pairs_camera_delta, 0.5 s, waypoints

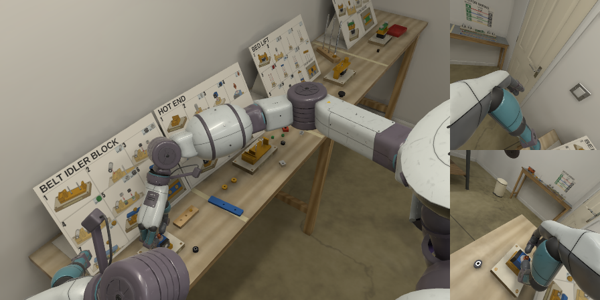R -191 251 1163, -1 76 65, -37 61 -70, 8, tips 24 38 133, 27 78 135, 9 55 93. L -287 220 651, -42 3 91, 74 -56 36, 119, tips 21 13 152, 30 -130 154, 6 -130 154. Base. Camera 1017, 0 -76 -65

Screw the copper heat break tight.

R: position x=+2 y=+3 z=-3 rotation rx=+0.6 ry=-46.2 rz=-40.3 grip=-3 thumb thumb_x=+1 thumb_y=+3 thumb_z=+0 index index_x=+0 index_y=-4 index_z=+0 middle middle_x=+0 middle_y=+0 middle_z=+0 | L: position x=-1 y=+0 z=-1 rotation rx=-0.1 ry=-0.1 rz=+0.0 | base forward=+0 left=+0 turn_left=+0.0
